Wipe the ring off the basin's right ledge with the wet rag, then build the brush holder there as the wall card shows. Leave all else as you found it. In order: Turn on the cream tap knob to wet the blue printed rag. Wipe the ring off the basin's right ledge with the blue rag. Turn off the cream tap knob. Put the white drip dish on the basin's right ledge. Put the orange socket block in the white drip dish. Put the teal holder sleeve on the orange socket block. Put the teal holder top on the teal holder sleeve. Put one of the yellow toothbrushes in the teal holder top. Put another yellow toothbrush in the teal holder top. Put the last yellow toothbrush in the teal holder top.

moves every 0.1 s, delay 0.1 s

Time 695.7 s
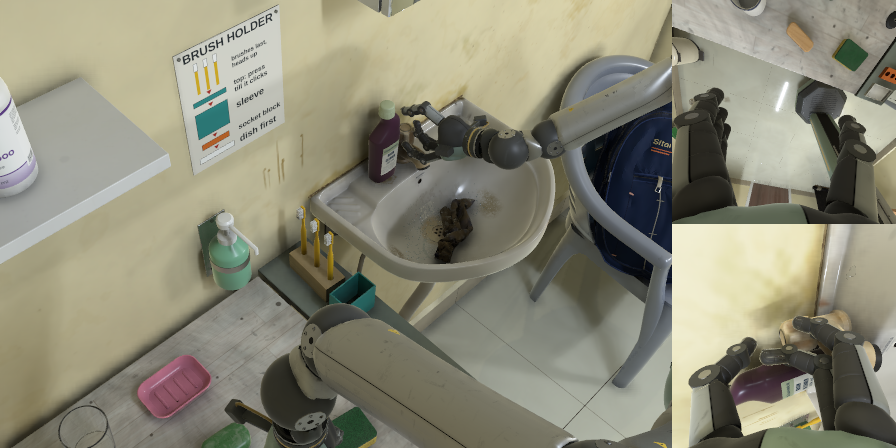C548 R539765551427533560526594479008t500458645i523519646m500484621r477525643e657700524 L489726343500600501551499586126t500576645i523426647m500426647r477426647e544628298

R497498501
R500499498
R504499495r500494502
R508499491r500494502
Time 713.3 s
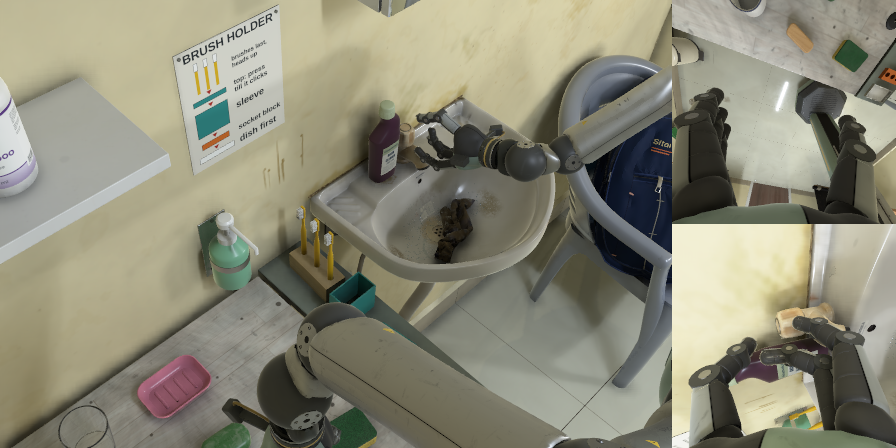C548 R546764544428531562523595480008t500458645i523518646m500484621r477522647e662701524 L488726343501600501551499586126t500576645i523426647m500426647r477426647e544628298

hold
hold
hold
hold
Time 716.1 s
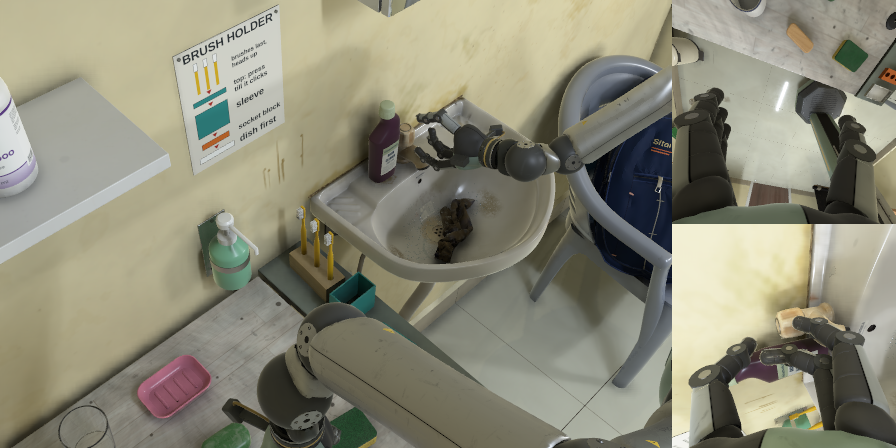C548 R546764544428531562523595480008t500458645i523518646m500484621r477522647e662701524 L488726343501600501551499586126t500576645i523426647m500426647r477426647e544628298

hold
hold
hold
hold
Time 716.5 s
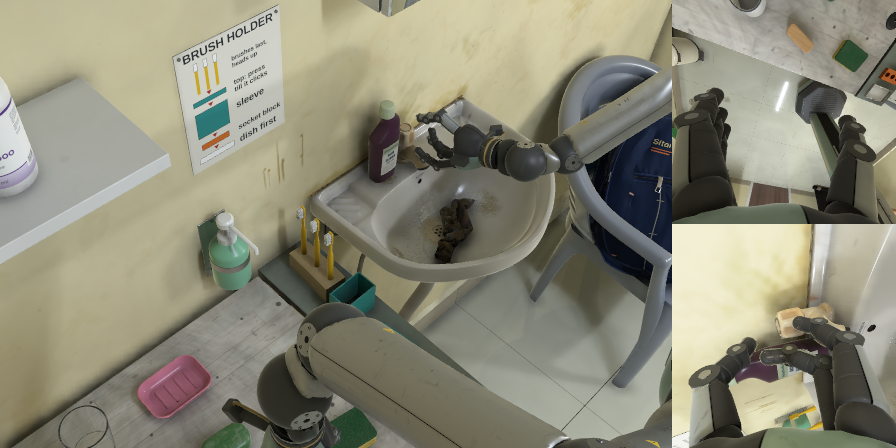C548 R546764544428531562523595480008t500458645i523518646m500484621r477522647e662701524 L488726343501600501551499586126t500576645i523426647m500426647r477426647e544628298

hold
hold
hold
hold
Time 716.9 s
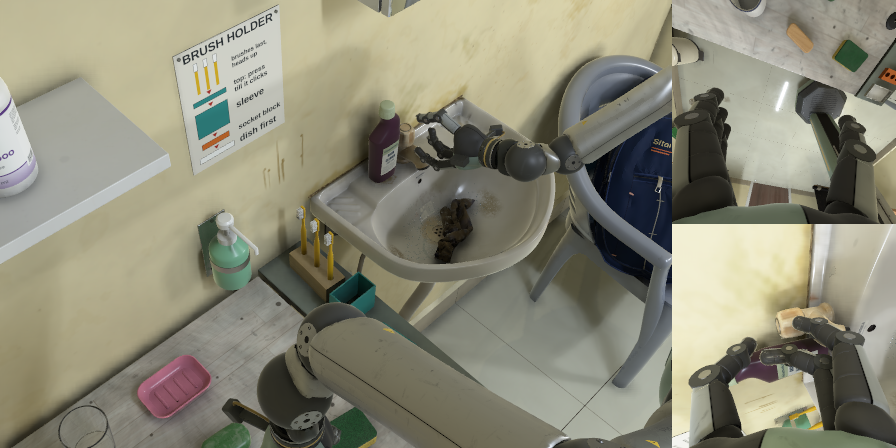C548 R546764544428531562523595480008t500458645i523518646m500484621r477522647e662701524 L488726343501600501551499586126t500576645i523426647m500426647r477426647e544628298

hold
hold
hold
hold
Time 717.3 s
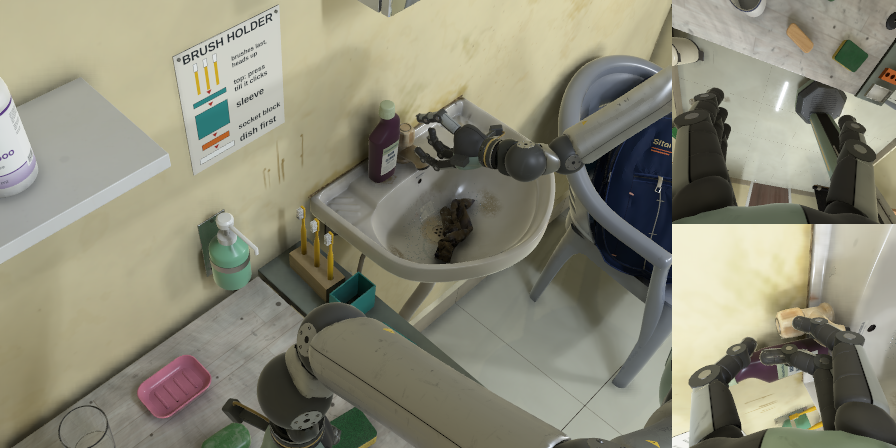C548 R546764544428531562523595480008t500458645i523518646m500484621r477522647e662701524 L488726343501600501551499586126t500576645i523426647m500426647r477426647e544628298

hold
hold
hold
hold
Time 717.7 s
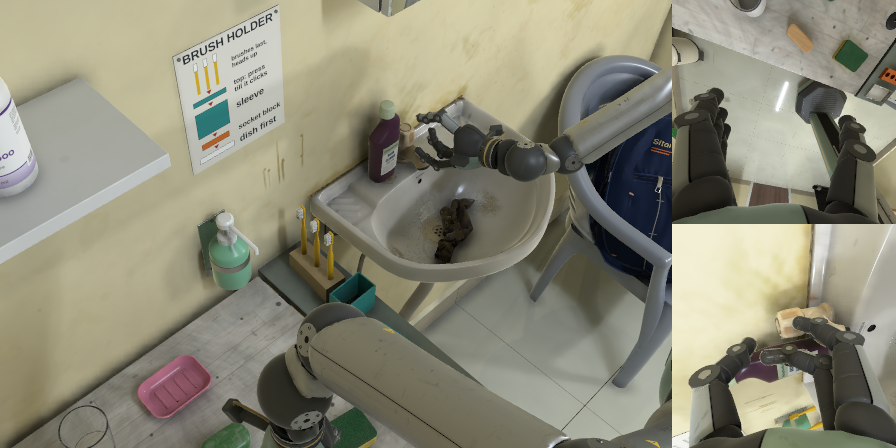C548 R546764544428531562523595480008t500458645i523518646m500484621r477522647e662701524 L488726343501600501551499586126t500576645i523426647m500426647r477426647e544628298

hold
hold
hold
hold
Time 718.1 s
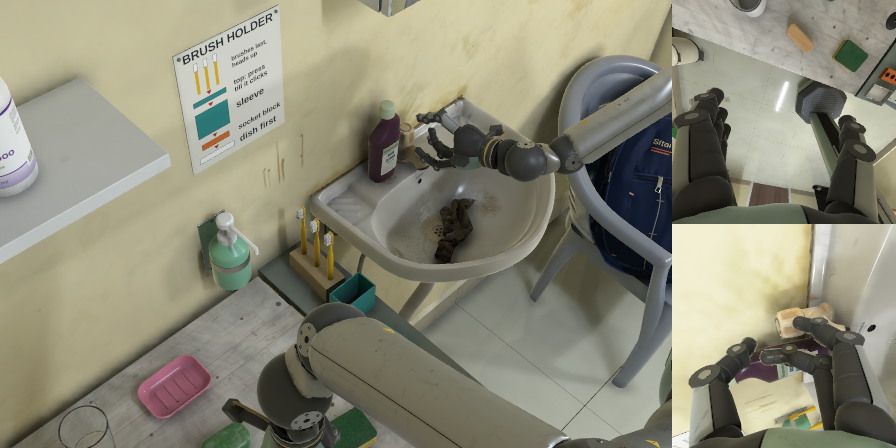C548 R546764544428531562523595480008t500458645i523518646m500484621r477522647e662701524 L488726343501600501551499586126t500576645i523426647m500426647r477426647e544628298

hold
hold
hold
hold
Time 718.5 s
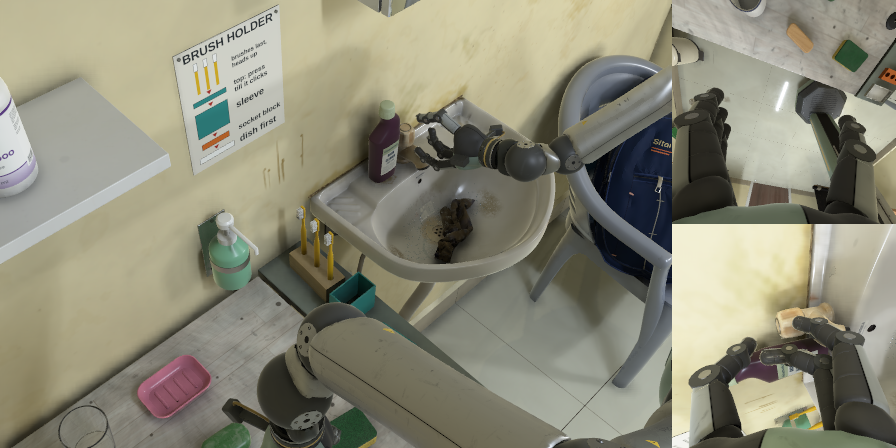C548 R546764544428531562523595480008t500458645i523518646m500484621r477522647e662701524 L488726343501600501551499586126t500576645i523426647m500426647r477426647e544628298

R505498495497501500500t500507500i500515500m500548525r500511500
R510496490494502500500t500504500i500518500m500553526r500514500
R515494483489503499500t500499500i500520500m500547519r500516500
R519494477485504499500t500494500i500516500m500530505r500514500
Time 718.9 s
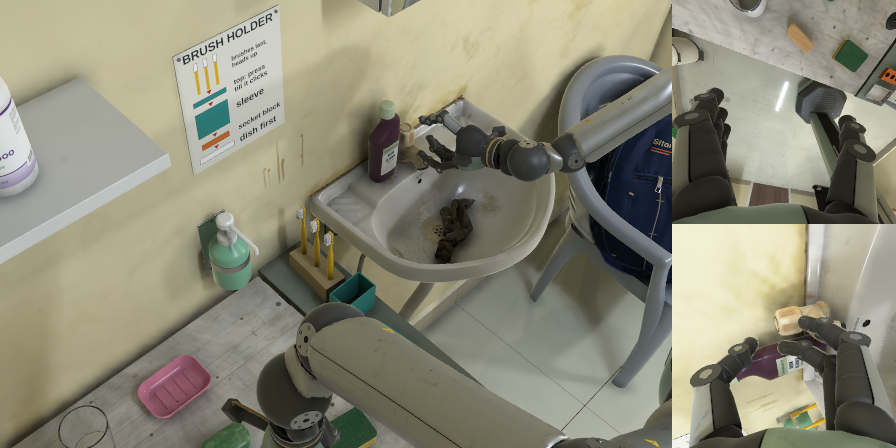C548 R548764542429534561523594475034t500461645i523528646m500513642r477530647e664700524 L488726343501600501551499586126t500576645i523426647m500426647r477426647e544628298

R519493475483505499500t500490500i500513500m500519501r500513500
R516495476482506499500t500488500i500512500m500516500r500512500
R512497478482507498500t500487500i500512500m500514500r500512500
R510498479482508498500t500487500i500512500m500513500r500512500
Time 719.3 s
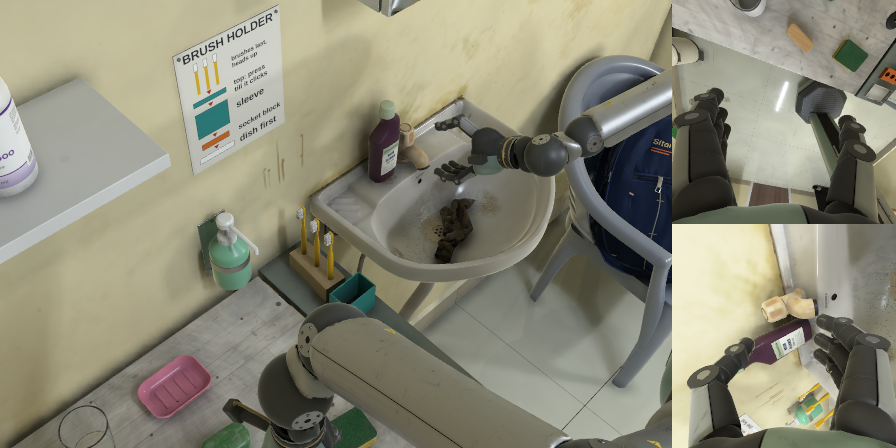C548 R555762532434549557521585452073t500454645i523545647m500545647r477545647e672696524 L488726343501600501551499586126t500576645i523426647m500426647r477426647e544628298

R509498481483509497500t500489500i500510500m500510500r500510500
R508499481483509497500
R507499481483509497500
R507499480483510497500e473496502
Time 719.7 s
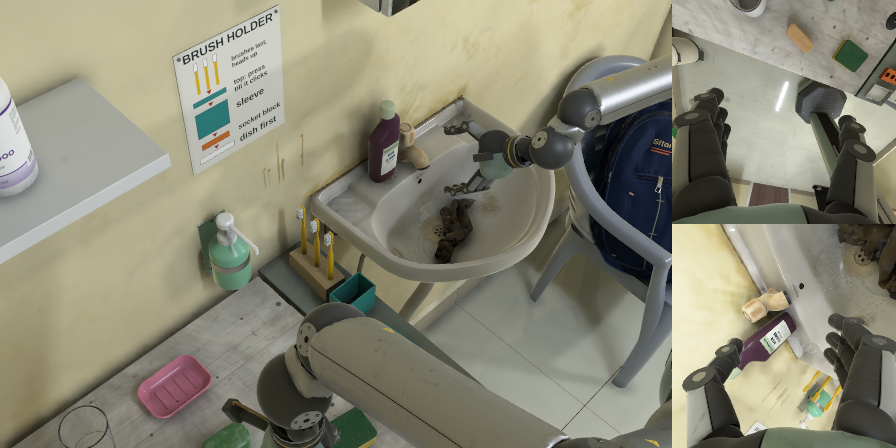C548 R559762523442564550516569430099t500441645i523558647m500558647r477558647e669695524 L488726343501600501551499586126t500576645i523426647m500426647r477426647e544628298

R507499479484511496500e470496502
R506500477484511496500e470495500
R505501474484512496500e468493499
R505502472486513496500e466489499
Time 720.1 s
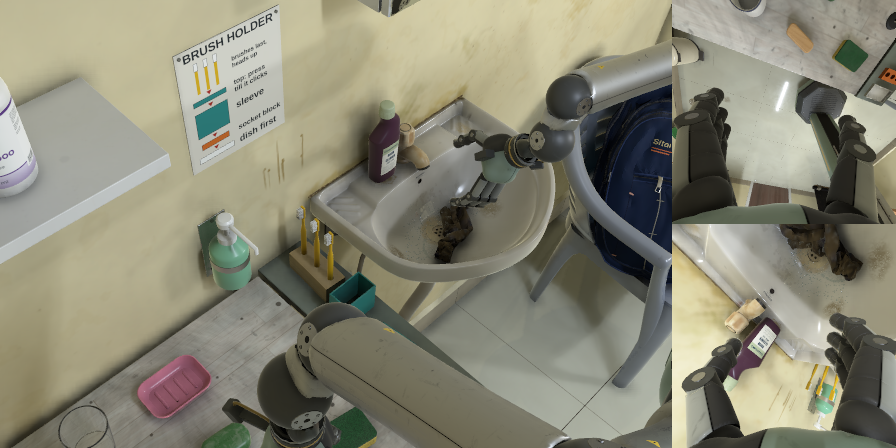C548 R562762514452578541507549413101t500440645i523559647m500558647r477558647e658693525 L488726343501600501551499586126t500576645i523426647m500426647r477426647e544628298

R503504466486513496500e462484497
R502505461487513496500e458479494
R499508454488513496500e451479491
R497510449489513497500e446477485
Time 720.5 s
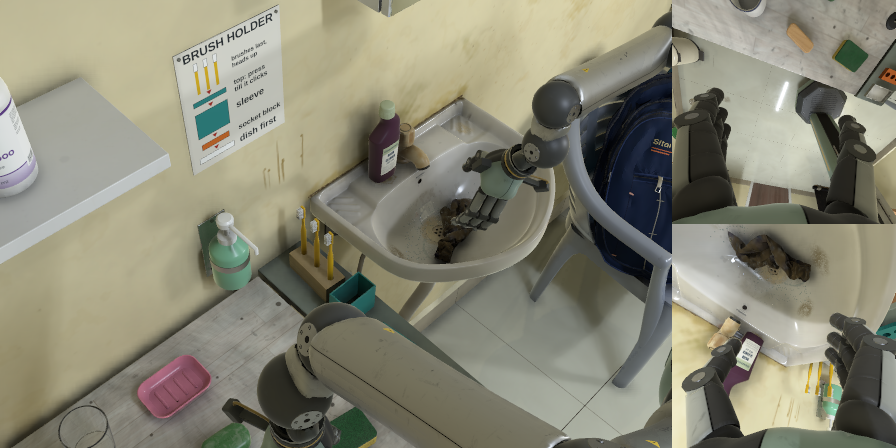C548 R563764500463587532492531405101t500439645i523559647m500558647r477558647e643686524 L488726343501600501551499586126t500576645i523426647m500426647r477426647e544628298

R496511447490512497500e444476479
R495511446491512497500e444474473
R495512446491513498500e446475468
R496512445491513498500e450475464
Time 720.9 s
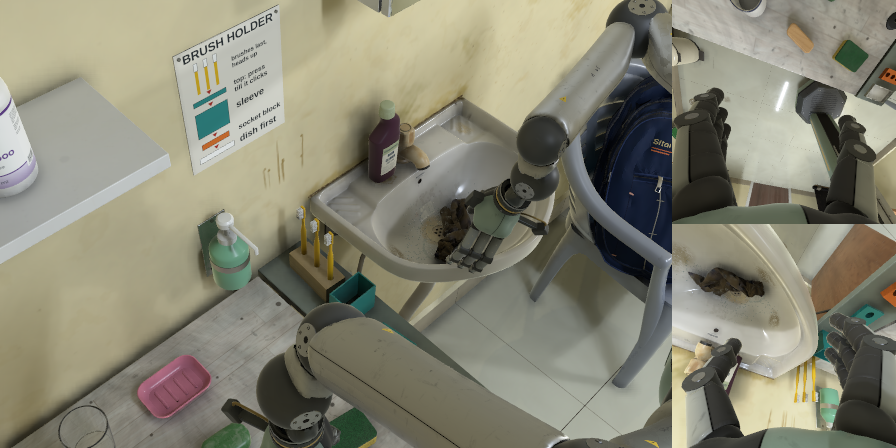C548 R561768477472593525475518405101t500439645i523559647m500558647r477558647e619676515 L488726343501600501551499586126t500576645i523426647m500426647r477426647e544628298

R496511446492512497500e453482460
R496511448492512496500e459489460
R496513447492513497500e464501463
R497515448492513497500e470514468
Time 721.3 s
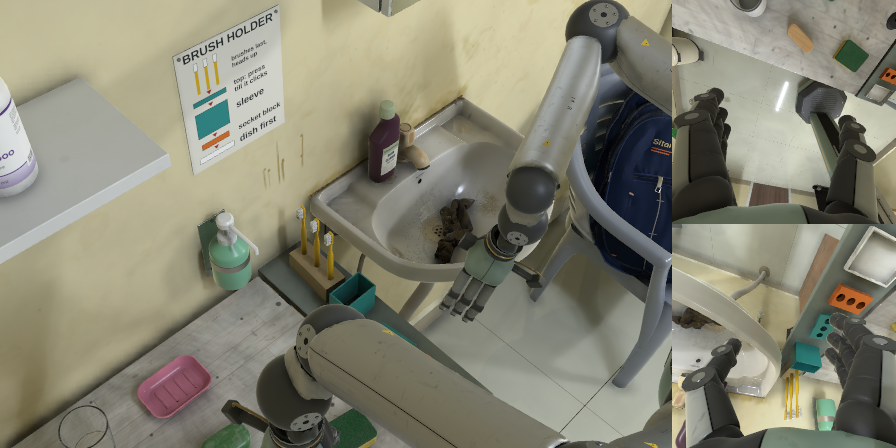C548 R559774453480596518458509410101t500439645i523559647m500558647r477559647e598667498 L488726343501600501551499586126t500576645i523426647m500426647r477426647e544628297

R498520450492513496500e473522468
R498524453493513496500
R499529457493512496500
R501531462494512496500
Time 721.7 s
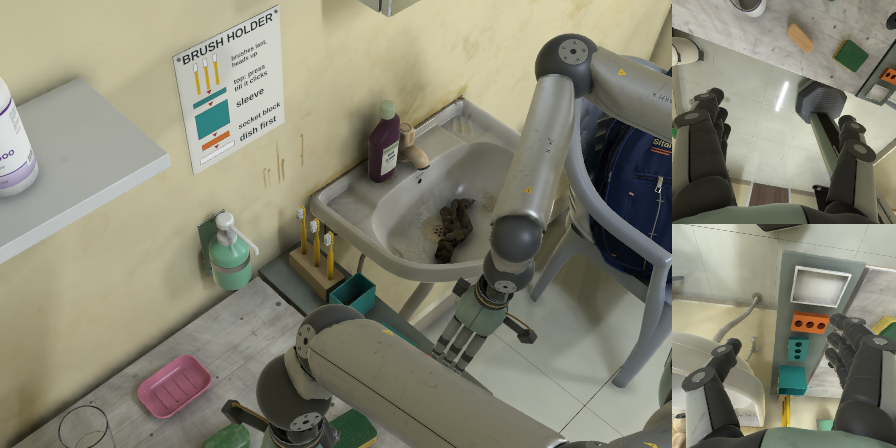C548 R557783432489599511441503419101t500439645i523559647m500558647r477559647e586675483 L488726343501600501551499586126t500576645i523426647m500426647r477426647e544628298

R502525474496509498500
R502516485497505499500
R502508494498502499500
R502503498499501500500
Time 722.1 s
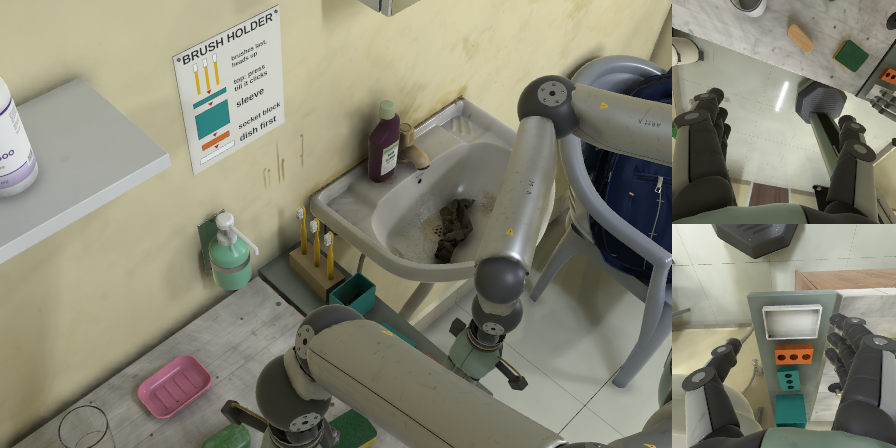C548 R557794419495600506430501428101t500439645i523559647m500558647r477559647e582686475 L488726343501600501551499586126t500576645i523426647m500426647r477426647e544628298

R501500499
hold
hold
hold
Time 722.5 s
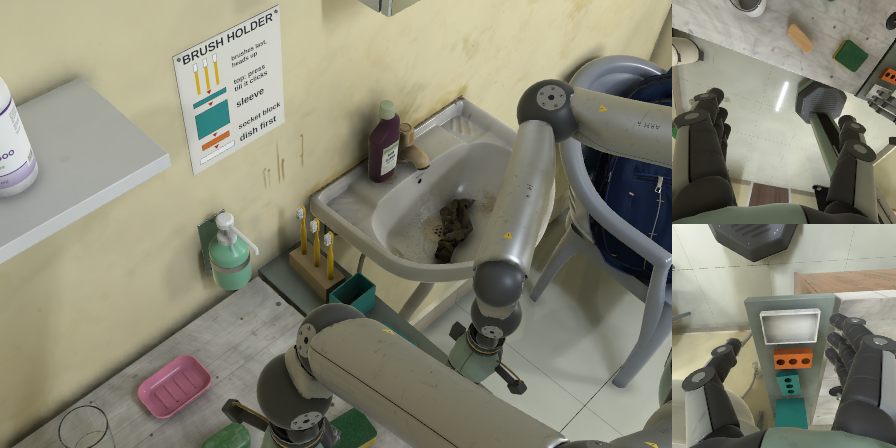C548 R557795418495600505430500429101t500439645i523559647m500558647r477559647e581688475 L488726343501600501551499586126t500576645i523426647m500426647r477426647e544628298

hold
R502499501
hold
hold
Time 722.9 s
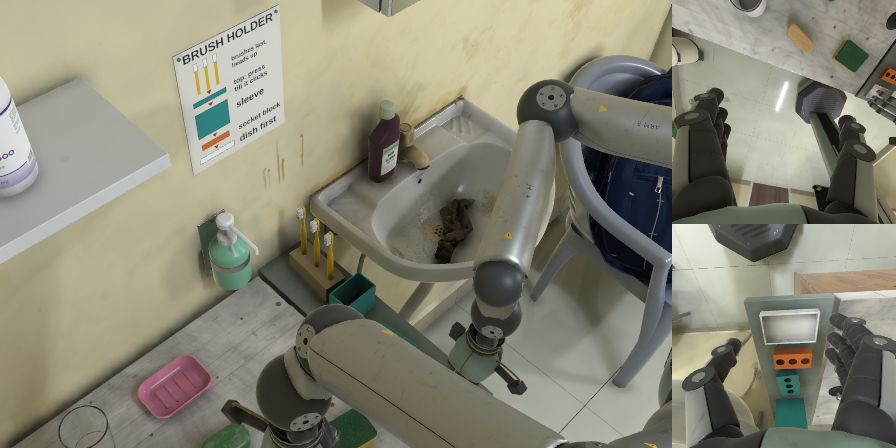C548 R557795418495600505430500429101t500439645i523559647m500558647r477559647e581687475 L488726343501600501551499586126t500576645i523426647m500426647r477426647e544628298

hold
hold
hold
hold
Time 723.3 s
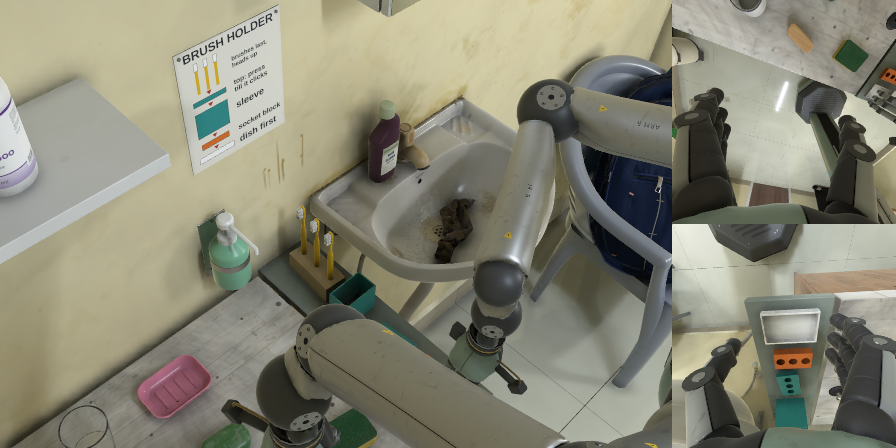C548 R557795418495600505430500429101t500439645i523559647m500558647r477559647e581687475 L488726343501600501551499586126t500576645i523426647m500426647r477426647e544628298

hold
hold
hold
hold
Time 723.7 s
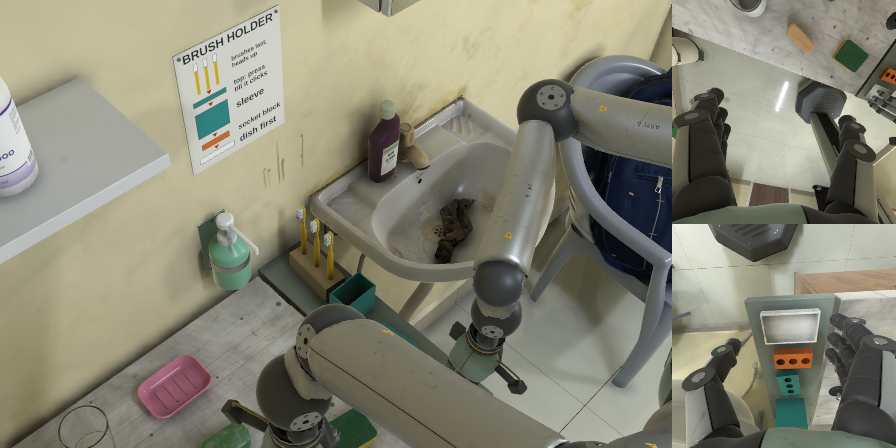C548 R557795418495600505430500429101t500439645i523559647m500558647r477559647e581687475 L488726343501600501551499586126t500576645i523426647m500426647r477426647e544628298

hold
hold
hold
hold
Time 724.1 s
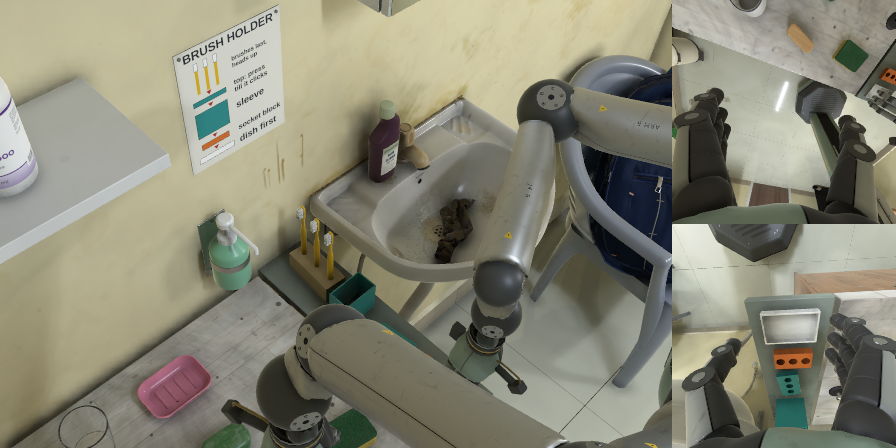C548 R557795418495600505430500429101t500439645i523559647m500558647r477559647e581687475 L488726343501600501551499586126t500576645i523426647m500426647r477426647e544628298

hold
hold
hold
hold
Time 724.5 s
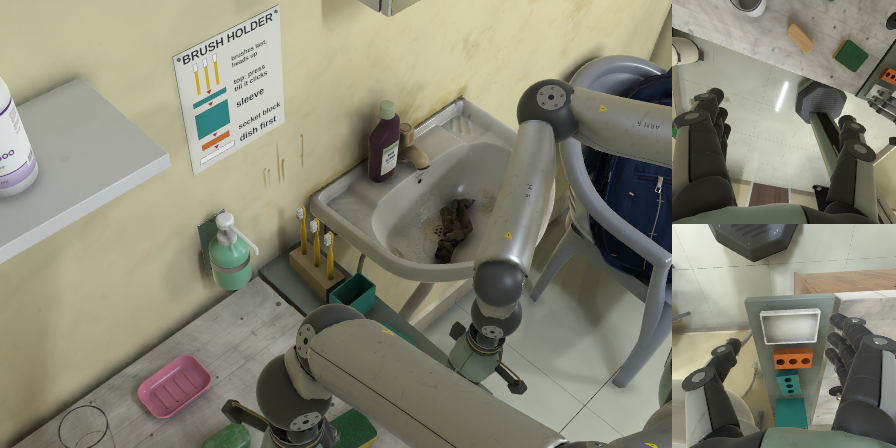C548 R557795418495600505430500429101t500439645i523559647m500558647r477559647e581687475 L488726343501600501551499586126t500576645i523426647m500426647r477426647e544628298

hold
R501500500
R498505501
R495511502500501500500
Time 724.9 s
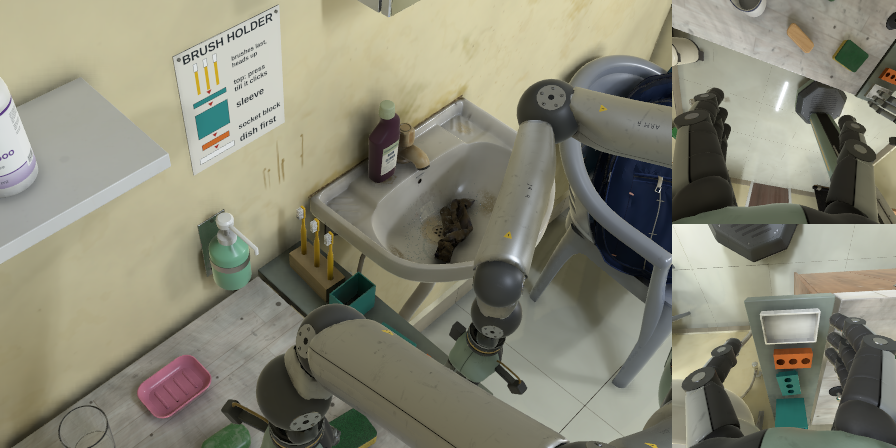C548 R557795418495600505430500429101t500439645i523559647m500558647r477559647e581688475 L488726343501600501551499586126t500576645i523426647m500426647r477426647e544628298

R493518502
R492523502499501500500
R495521502499501500500e499513494
R499515502
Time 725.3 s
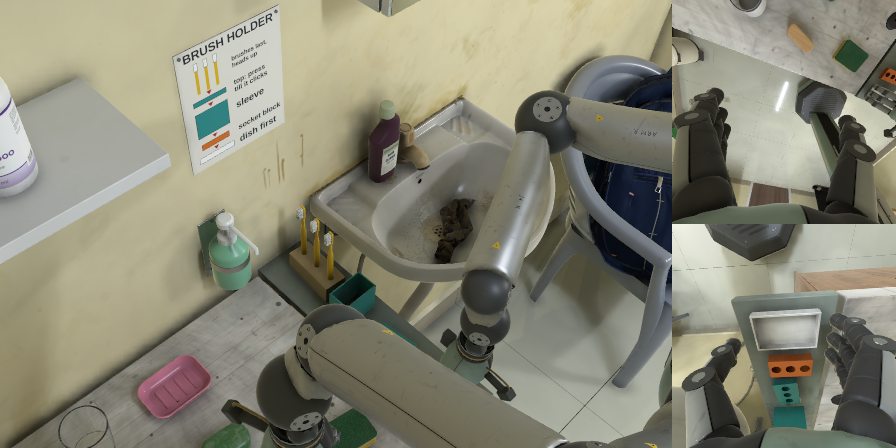C548 R554803419495600505429500430101t500439645i523559647m500558647r477559647e581693474 L488726343501600501551499586126t500576645i523426647m500426647r477426647e544628298

R501507500
hold
hold
hold
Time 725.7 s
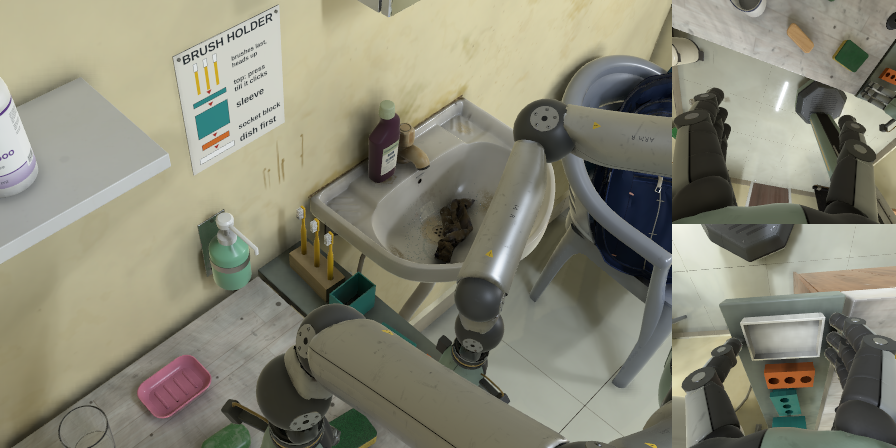C548 R553807419495600505429500430101t500439645i523559647m500558647r477559647e581695473 L488726343501600501551499586126t500576645i523426647m500426647r477426647e544628298

hold
hold
R502499501
hold
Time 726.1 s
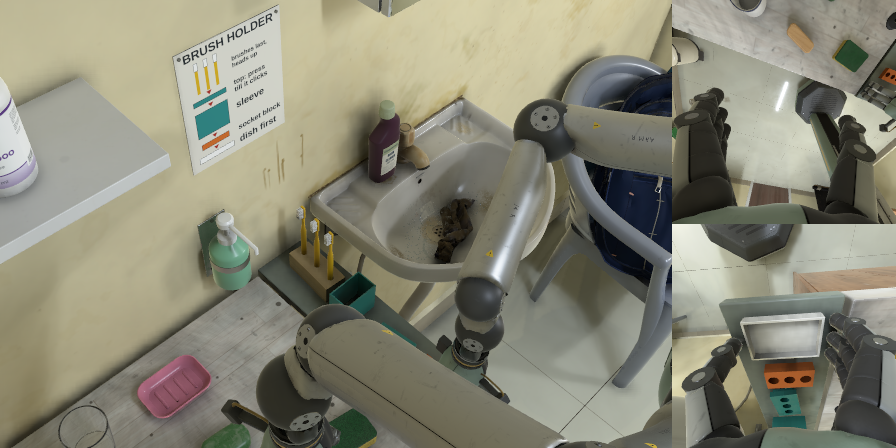C548 R553807419495600505429500430101t500439645i523559647m500558647r477559647e581695473 L488726343501600501551499586126t500576645i523426647m500426647r477426647e544628298

hold
R501500501
hold
hold
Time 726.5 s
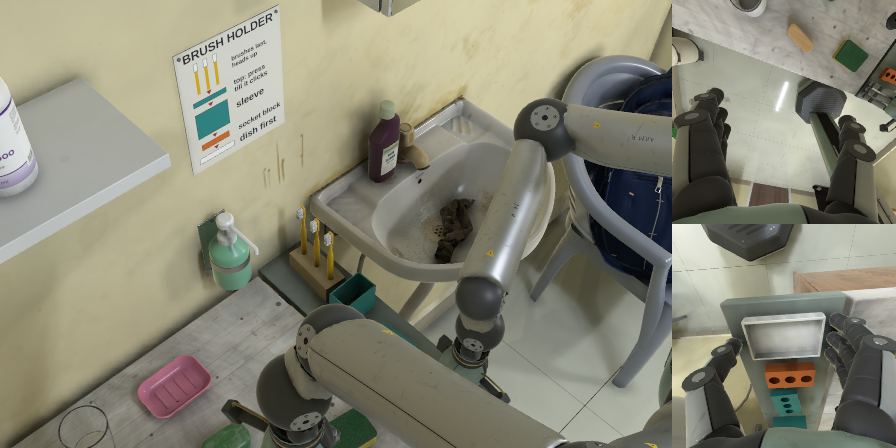C548 R553807419495600505429500430101t500439645i523559647m500558647r477559647e581695473 L488726343501600501551499586126t500576645i523426647m500426647r477426647e544628298

hold
hold
hold
hold
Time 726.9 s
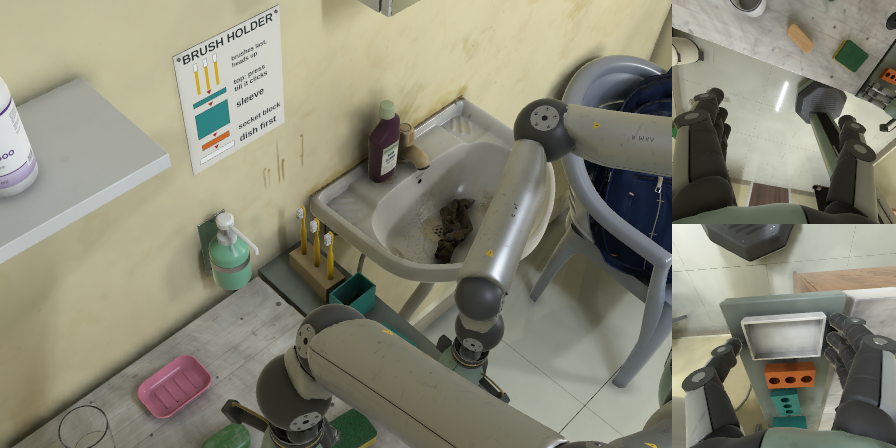C548 R553807419495600505429500430101t500439645i523559647m500558647r477559647e581695473 L488726343501600501551499586126t500576645i523426647m500426647r477426647e544628298

Rt500503500i500499500m500499500
Rt500506500i500495500m500496500r500497500
hold
Ri500495500m500496500r500496500
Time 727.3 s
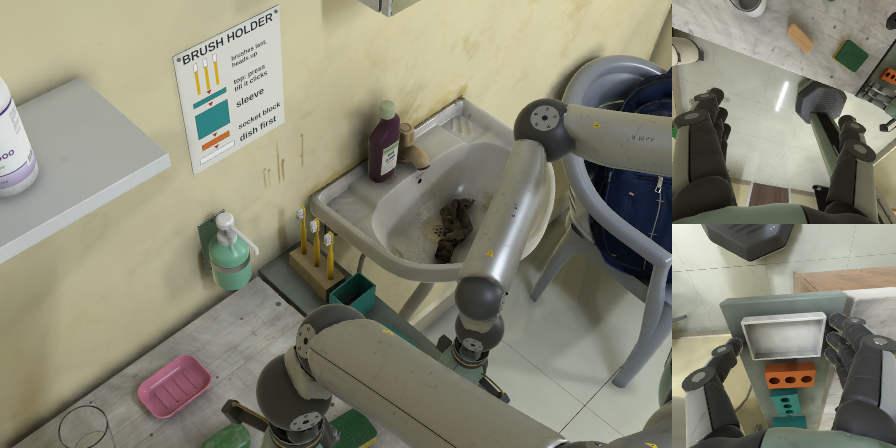C548 R553807419495600505429500430098t500441645i523557647m500558647r477558647e581695473 L488726343501600501551499586126t500576645i523426647m500426647r477426647e544628298

Ri500495500m500495500r500496500
Ri500495500
Rt500502500i500495500m500495500r500496500
Rt500503500i500495500m500495500r500496500
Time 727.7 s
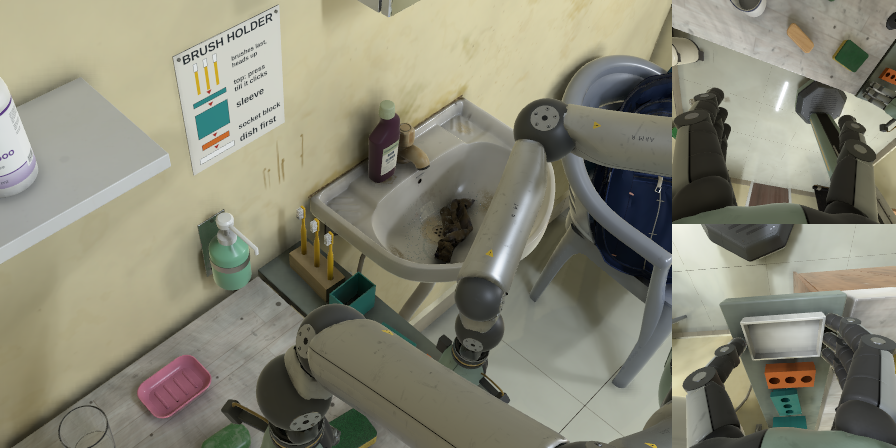C548 R553807419495600505429500430090t500445645i523552647m500552647r477554647e581695473 L488726343501600501551499586126t500576645i523426647m500426647r477426647e544628298

Rt500504500i500495500m500495500
Rt500499500i500499500m500495500r500496500
Rm500501500r500496500
Ri500501500m500501500r500496500
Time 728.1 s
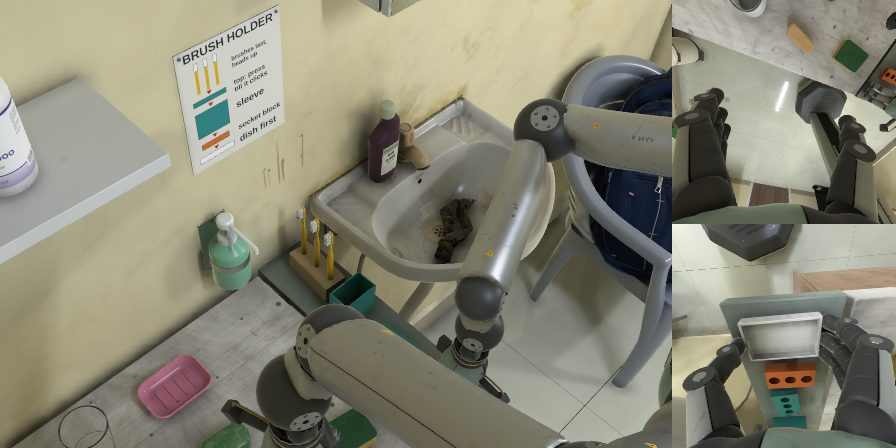C548 R553807419495600505429500430085t500445645i523549647m500549647r477550647e581695473 L488726343501600501551499586126t500576645i523426647m500426647r477426647e544628298

Rr500496500
Rt500506500i500498500m500498500r500500499
Rt500510500i500496500m500496500r500499500
Rt500513500i500494500m500494500r500497500
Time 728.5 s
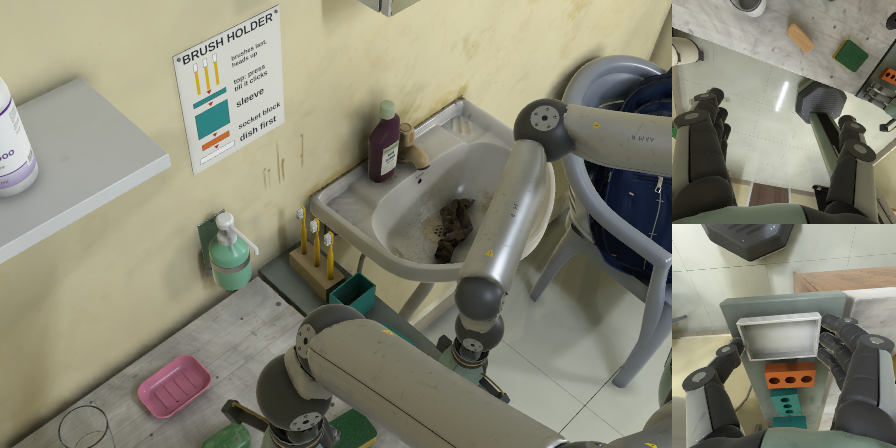C548 R553807419495600505429500430087t500444645i523549647m500549647r477548647e581695473 L488726343501600501551499586126t500576645i523426647m500426647r477426647e544628298

Rr500495500
Ri500493500m500493500r500493500
R502497500
R502490500
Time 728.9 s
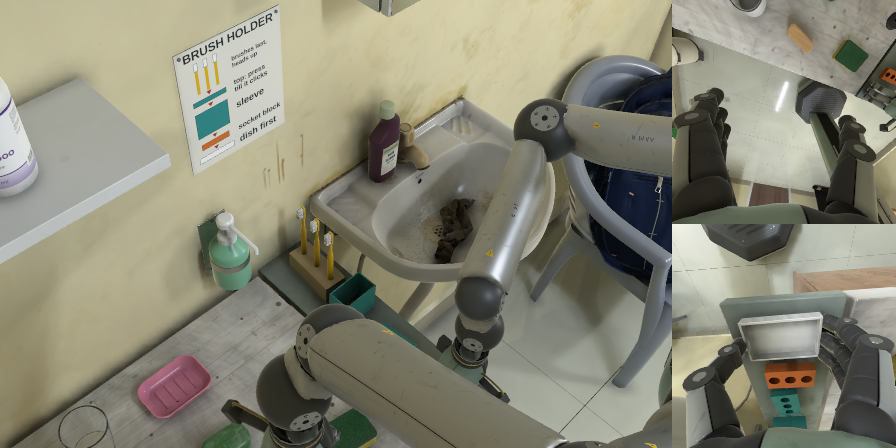C548 R553807419495600505429500430084t500447645i523548647m500548647r477549647e581695473 L488726343501600501551499586126t500576645i523426647m500426647r477426647e544628298

R501482503
R503474513
R505469525
R506469536e515473531
